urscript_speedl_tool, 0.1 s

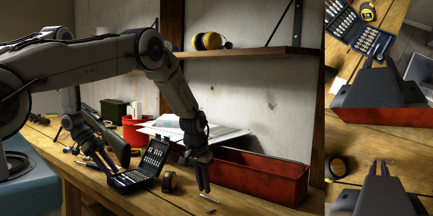R 140 388 846, 20 96 22, 73 0 -68, 13. L -179 378 954, 64 73 -23, -34 1 -94, 35. Camera 426, 0 15 99, 100 -1 0

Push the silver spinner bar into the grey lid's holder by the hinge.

speedl(in_tool([-0.011, 0.046, -0.040, 0.00, 0.00, 0.00]), a=5) # right
rq_move(132) # right
speedl(in_tool([0.000, 0.000, 0.000, 0.00, 0.00, 0.00]), a=5) # left
rq_move(143) # left
